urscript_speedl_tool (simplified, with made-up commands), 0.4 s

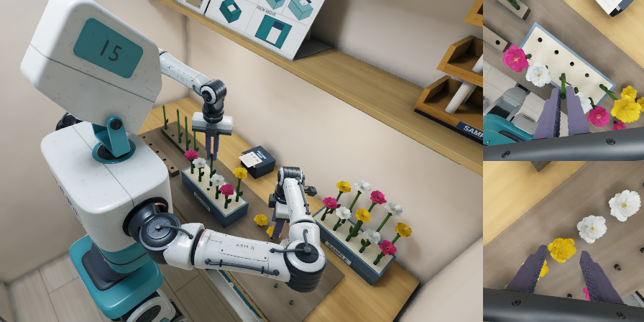R 200 860 590, 0 100 0, -8 0 -100, 58. L -44 697 765, 0 100 0, 100 0 -8, 11. Base. Camera 945, 6 68 73, 100 -9 0

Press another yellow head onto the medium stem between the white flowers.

right: speedl(in_tool([0.000, -0.004, 0.034, 0.00, 0.00, 0.00]), a=5)
right: rq_move(139)
left: speedl(in_tool([-0.021, -0.014, 0.004, 0.00, 0.00, 0.00]), a=5)
left: rq_move(241)
set_base([0.000, 0.000, 0.000])
